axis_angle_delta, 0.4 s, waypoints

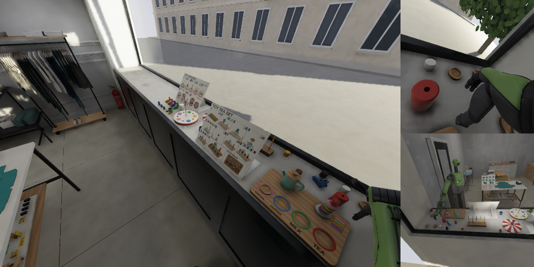R 551 -547 57, 0 0 -100, 33 -94 0, 68, tips 15 5 125, 24 88 126, 6 88 125, -10 40 66. Base. Camera 123 29 673, 73 26 -63, 34 -94 0

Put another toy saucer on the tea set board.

position: 0.4 -0.1 -0.3; rotation: 0.10 0.99 0.00 0.3; thumb: 0.0 0.0 0.0; index: 0.0 0.1 0.0; middle: 0.0 -0.1 0.0; ring: 0.0 0.0 0.0
base: 9.4 -0.3 -4.2
